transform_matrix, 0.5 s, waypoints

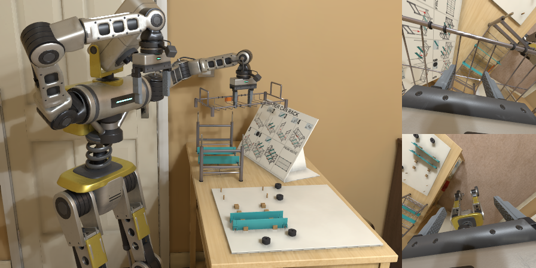R 326 -102 476, 0 0 -100, 0 -100 0, 110. L 235 609 295, 0 0 -100, -52 -86 0, 62. Base. Camera 1093 -995 742, -53 79 -31, 83 56 1
right matrix: 1.000 0.000 -0.001 0.326 0.000 -1.000 0.000 -0.102 -0.001 0.000 -1.000 0.476; gripper: 0.110
left matrix: 0.857 -0.516 -0.001 0.235 -0.516 -0.857 0.004 0.609 -0.003 -0.003 -1.000 0.295; gripper: 0.062
base: 0.000 0.000 0.000

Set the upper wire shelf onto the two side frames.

right matrix: 1.000 0.000 0.000 0.326 0.000 -1.000 0.001 -0.102 0.000 -0.001 -1.000 0.476
left matrix: 1.000 -0.007 -0.004 0.197 -0.008 -1.000 -0.005 0.592 -0.004 0.005 -1.000 0.275; gripper: 0.052
